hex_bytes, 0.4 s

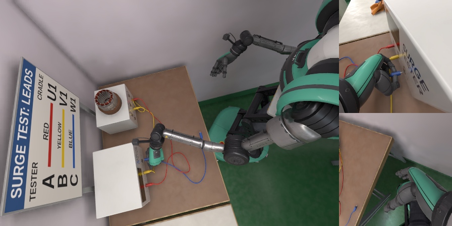R 207 808 526, -32 51 -80, -38 71 60, 96, tips 15 -12 123, 21 106 124, 4 106 125, -13 107 122, -28 104 102. L -189 867 70, -48 88 1, -25 -15 96, 1, tips 16 -35 106, 19 -56 108, 7 -45 62, -10 -43 56, -22 -42 51. Base. Camera 1751, -8 93 35, 100 9 0

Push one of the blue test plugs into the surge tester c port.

8008008008008008000008008008008008008008008008008008008008008008007A87FB7DD800800800FFF7ED86784D7EF7A884A8008008008008008008008008008048037FE
